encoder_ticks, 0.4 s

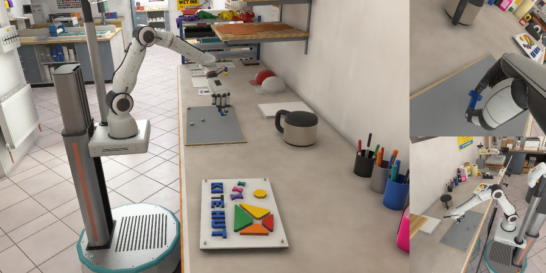R joints -28 24 99 -62 80 93, 612 140 76, 0 1 -100, 35 -93 -1, 24, tips 21 35 177, 21 97 178, 9 64 89, -14 60 80, -31 59 73. Torso joints 530. Base. Camera 379 -1636 764, 6 90 -43, 100 -9 -4
1734,2318,3175,1340,2955,3110,24,21,35,177,21,97,178,9,64,89,-14,60,80,-31,59,73,530,0,0,2048

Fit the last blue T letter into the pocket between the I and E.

1882,2190,3357,1322,2730,3055,9,22,46,175,22,86,176,9,64,89,-15,61,79,-30,59,73,530,0,0,2048
